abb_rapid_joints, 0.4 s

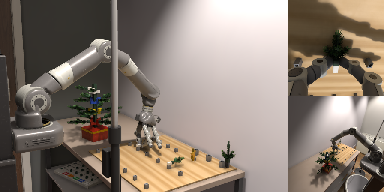R joints -9 55 4 79 -27 73 81, 633 101 806, -24 -10 -97, 9 -99 8, 9, tips 0 -18 176, 30 125 157, 0 15 179, -30 125 157. Torso joints 738. Base. Camera -204 -1408 1436, 48 85 -21, 87 -49 1
MoveAbsJ [-8.8,54.8,4.0,78.6,-27.1,72.6,81.1], vmax, fine, tool0;
g_MoveTo 9.1;
Set_thumb [0.0,-17.6,176.0];
Set_index [30.3,124.5,157.2];
Set_middle [0.0,14.8,178.7];
Set_ring [-30.3,124.9,156.8];
Set_torso [737.6];
Set_base [0.0,0.0,0.0];

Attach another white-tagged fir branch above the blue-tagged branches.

MoveAbsJ [-9.0,50.9,3.6,78.8,-27.9,77.1,78.9], vmax, fine, tool0;
g_MoveTo 0.0;
Set_thumb [0.0,2.1,166.7];
Set_index [30.3,115.3,164.6];
Set_middle [0.0,-16.0,162.2];
Set_ring [-30.3,115.9,164.1];
Set_base [-0.1,0.0,0.0];
